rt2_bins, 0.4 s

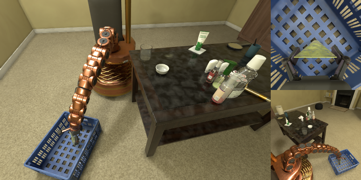R 692 -371 86, 15 -33 -93, -91 -41 0, 92. Camera 1175 -46 1034, -67 18 -72, 22 97 4

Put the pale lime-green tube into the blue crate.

0 126 133 143 128 128 128 0
